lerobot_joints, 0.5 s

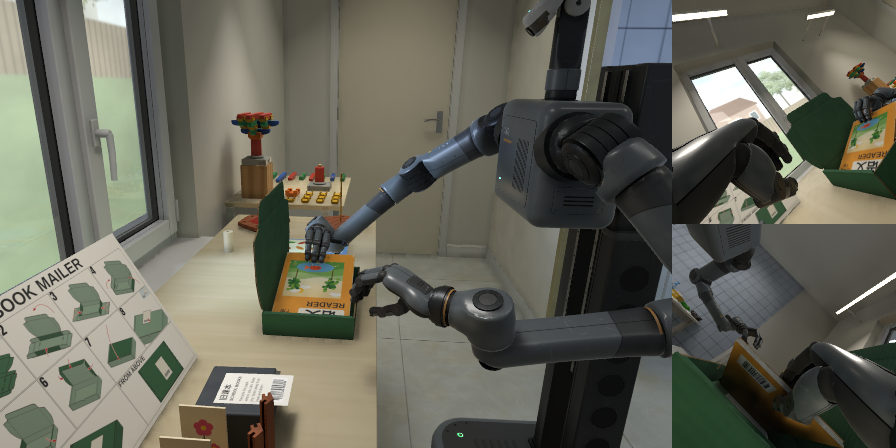R joints 47 39 -84 42 9 86 40, 571 -118 793, 6 84 -53, -13 53 84, 2, tips 17 36 124, 24 55 124, 6 53 123, -13 51 119. L joints -36 39 1 117 -37 28 69, 441 268 868, 65 -40 -64, -54 34 -77, 20, tips 17 -29 123, 25 -65 125, 6 -65 124, -14 -65 121. Torso joints 597. Base. Camera 467 1025 1242, 5 -96 -29, -100 -6 1
{"right_j1.pos": 46.9, "right_j2.pos": 39.4, "right_j3.pos": -83.5, "right_j4.pos": 42.0, "right_j5.pos": 9.4, "right_j6.pos": 85.8, "right_j7.pos": 40.0, "right_grip.pos": 2, "right_thumb_x.pos": 16.8, "right_thumb_y.pos": 36.3, "right_thumb_z.pos": 123.7, "right_index_x.pos": 24.3, "right_index_y.pos": 55.4, "right_index_z.pos": 123.5, "right_middle_x.pos": 5.6, "right_middle_y.pos": 53.3, "right_middle_z.pos": 122.8, "right_ring_x.pos": -12.9, "right_ring_y.pos": 50.5, "right_ring_z.pos": 119.3, "left_j1.pos": -35.9, "left_j2.pos": 38.7, "left_j3.pos": 1.0, "left_j4.pos": 117.2, "left_j5.pos": -37.2, "left_j6.pos": 27.6, "left_j7.pos": 68.8, "left_grip.pos": 21, "left_thumb_x.pos": 17.0, "left_thumb_y.pos": -28.6, "left_thumb_z.pos": 123.4, "left_index_x.pos": 25.2, "left_index_y.pos": -65.1, "left_index_z.pos": 124.5, "left_middle_x.pos": 5.6, "left_middle_y.pos": -65.2, "left_middle_z.pos": 124.4, "left_ring_x.pos": -14.2, "left_ring_y.pos": -65.1, "left_ring_z.pos": 120.7, "t1.pos": 597.5, "forward.pos": 0.0, "left.pos": 0.0, "turn_left.pos": 0.0}

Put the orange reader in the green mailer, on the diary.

{"right_j1.pos": 47.6, "right_j2.pos": 41.8, "right_j3.pos": -84.0, "right_j4.pos": 45.8, "right_j5.pos": 8.7, "right_j6.pos": 82.0, "right_j7.pos": 45.5, "right_grip.pos": 5, "right_thumb_x.pos": 17.0, "right_thumb_y.pos": 33.8, "right_thumb_z.pos": 123.8, "right_index_x.pos": 24.3, "right_index_y.pos": 57.8, "right_index_z.pos": 123.3, "right_middle_x.pos": 5.6, "right_middle_y.pos": 55.7, "right_middle_z.pos": 122.8, "right_ring_x.pos": -12.9, "right_ring_y.pos": 52.8, "right_ring_z.pos": 119.6, "left_j1.pos": -36.0, "left_j2.pos": 38.7, "left_j3.pos": 1.1, "left_j4.pos": 117.3, "left_j5.pos": -37.2, "left_j6.pos": 27.7, "left_j7.pos": 68.8, "left_grip.pos": 21, "left_thumb_x.pos": 16.9, "left_thumb_y.pos": -28.7, "left_thumb_z.pos": 123.4, "left_index_x.pos": 25.3, "left_index_y.pos": -65.2, "left_index_z.pos": 125.1, "left_middle_x.pos": 5.6, "left_middle_y.pos": -65.3, "left_middle_z.pos": 124.4, "left_ring_x.pos": -14.3, "left_ring_y.pos": -65.0, "left_ring_z.pos": 120.7, "t1.pos": 597.5, "forward.pos": 0.0, "left.pos": 0.0, "turn_left.pos": 0.0}
